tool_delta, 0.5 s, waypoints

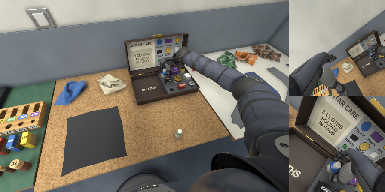R 136 560 638, -4 100 1, -34 -2 94, 47, tips 15 15 125, 23 78 126, 6 78 125, -10 41 65, -21 39 59. L -47 67 382, 0 100 0, 31 0 -95, 96, tips 15 12 123, 21 -106 124, 4 -106 125, -13 -107 122, -28 -104 102. Base. Head -18 52. Camera 625, 0 79 62, 100 0 0

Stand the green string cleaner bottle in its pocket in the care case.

R502497454502498500500t500500500i500500500m500501500r500499501l500500500 L500500500 E501500
